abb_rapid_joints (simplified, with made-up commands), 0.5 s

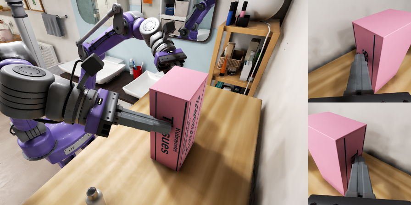R joints 12 24 54 66 46 104, 687 -160 1388, 78 50 -37, 54 -84 0, 0. L joints -8 24 54 53 30 120, 687 -15 1388, 77 -51 -38, -55 -83 0, 0. Torso joints 314. Camera 789 -370 1626, -40 69 -61, 86 51 0
T_ROB_R: MoveAbsJ [11.8,24.4,53.9,66.0,45.6,103.9], v10, fine, tool0;
T_ROB_R: g_MoveTo 0.0;
T_ROB_L: MoveAbsJ [-8.1,23.9,53.9,53.2,29.6,119.7], v10, fine, tool0;
T_ROB_L: g_MoveTo 0.0;
Set_torso [313.7];

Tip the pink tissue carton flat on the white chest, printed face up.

T_ROB_R: MoveAbsJ [11.8,23.0,54.5,66.2,45.9,103.7], v20, fine, tool0;
T_ROB_L: MoveAbsJ [-8.5,22.6,54.4,52.8,29.3,120.1], v20, fine, tool0;
